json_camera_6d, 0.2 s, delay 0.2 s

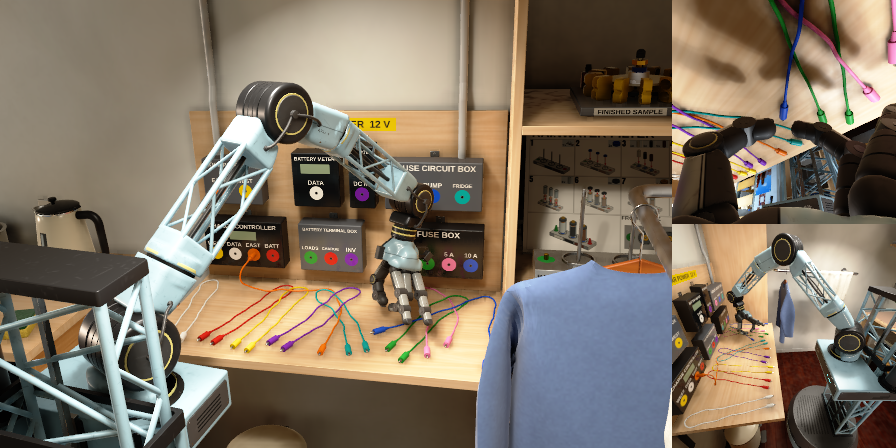R 127 206 1634, -20 97 14, 47 22 -85, 18, tips 0 -22 158, 30 124 157, 0 19 160, -30 125 157. Base. Camera 836, -5 -93 -35
{"arm": {"position": [0.127, 0.206, 1.634], "rotation": [0.858, 0.099, 0.503, 0.474, 0.222, -0.852], "gripper": 0.018, "thumb": [0.000, -0.022, 0.158], "index": [0.030, 0.124, 0.157], "middle": [0.000, 0.019, 0.160], "ring": [-0.030, 0.125, 0.157]}, "base": [0.000, 0.000, 0.000]}

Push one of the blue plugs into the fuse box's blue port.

{"arm": {"position": [0.120, 0.216, 1.633], "rotation": [0.859, 0.103, 0.501, 0.471, 0.223, -0.853], "gripper": 0.018, "thumb": [0.000, -0.022, 0.158], "index": [0.030, 0.124, 0.158], "middle": [0.000, 0.019, 0.160], "ring": [-0.030, 0.125, 0.157]}, "base": [0.000, 0.000, 0.000]}
